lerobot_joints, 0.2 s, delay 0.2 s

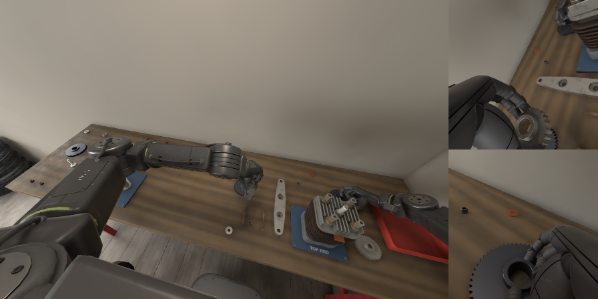R joints 52 64 -80 63 144 -42 -44, 520 -379 828, -14 51 -85, 96 27 0, 20, tips 15 16 90, 15 60 91, 5 37 61, -9 34 54, -18 33 48. L joints 68 34 -80 128 43 -77 55, 418 -1 978, 0 0 -100, -80 60 0, 39, tips 13 -11 104, 20 -64 105, 5 -64 105, -9 -36 47, -18 -35 43. Torso joints 756. Base. Camera 131 18 1427, 67 16 -72, 23 -97 0
{"right_j1.pos": 51.7, "right_j2.pos": 63.6, "right_j3.pos": -80.4, "right_j4.pos": 63.5, "right_j5.pos": 143.8, "right_j6.pos": -42.2, "right_j7.pos": -43.9, "right_grip.pos": 25, "right_thumb_x.pos": 15.0, "right_thumb_y.pos": 15.5, "right_thumb_z.pos": 90.2, "right_index_x.pos": 14.9, "right_index_y.pos": 60.0, "right_index_z.pos": 91.1, "right_middle_x.pos": 5.2, "right_middle_y.pos": 36.8, "right_middle_z.pos": 60.7, "right_ring_x.pos": -8.7, "right_ring_y.pos": 33.5, "right_ring_z.pos": 54.1, "right_little_x.pos": -18.2, "right_little_y.pos": 32.8, "right_little_z.pos": 48.4, "left_j1.pos": 68.0, "left_j2.pos": 33.9, "left_j3.pos": -80.2, "left_j4.pos": 127.9, "left_j5.pos": 43.5, "left_j6.pos": -77.1, "left_j7.pos": 55.4, "left_grip.pos": 49, "left_thumb_x.pos": 12.7, "left_thumb_y.pos": -11.4, "left_thumb_z.pos": 104.3, "left_index_x.pos": 19.9, "left_index_y.pos": -63.5, "left_index_z.pos": 105.5, "left_middle_x.pos": 5.2, "left_middle_y.pos": -63.5, "left_middle_z.pos": 105.0, "left_ring_x.pos": -8.6, "left_ring_y.pos": -35.8, "left_ring_z.pos": 47.1, "left_little_x.pos": -18.3, "left_little_y.pos": -34.9, "left_little_z.pos": 42.8, "t1.pos": 755.6, "forward.pos": 0.0, "left.pos": 0.0, "turn_left.pos": 0.0}

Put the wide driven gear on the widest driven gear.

{"right_j1.pos": 54.9, "right_j2.pos": 67.0, "right_j3.pos": -81.0, "right_j4.pos": 68.9, "right_j5.pos": 140.6, "right_j6.pos": -42.5, "right_j7.pos": -39.5, "right_grip.pos": 6, "right_thumb_x.pos": 16.6, "right_thumb_y.pos": 42.0, "right_thumb_z.pos": 80.2, "right_index_x.pos": 18.9, "right_index_y.pos": 37.0, "right_index_z.pos": 78.1, "right_middle_x.pos": 5.2, "right_middle_y.pos": 36.8, "right_middle_z.pos": 56.2, "right_ring_x.pos": -8.6, "right_ring_y.pos": 33.5, "right_ring_z.pos": 50.8, "right_little_x.pos": -17.7, "right_little_y.pos": 33.1, "right_little_z.pos": 45.4, "left_j1.pos": 68.0, "left_j2.pos": 34.0, "left_j3.pos": -80.1, "left_j4.pos": 128.2, "left_j5.pos": 43.5, "left_j6.pos": -77.2, "left_j7.pos": 55.6, "left_grip.pos": 30, "left_thumb_x.pos": 13.7, "left_thumb_y.pos": -30.3, "left_thumb_z.pos": 100.7, "left_index_x.pos": 19.3, "left_index_y.pos": -52.5, "left_index_z.pos": 103.6, "left_middle_x.pos": 5.2, "left_middle_y.pos": -55.8, "left_middle_z.pos": 103.0, "left_ring_x.pos": -8.9, "left_ring_y.pos": -35.3, "left_ring_z.pos": 46.8, "left_little_x.pos": -18.0, "left_little_y.pos": -34.9, "left_little_z.pos": 42.7, "t1.pos": 755.6, "forward.pos": 0.0, "left.pos": -0.1, "turn_left.pos": 0.0}
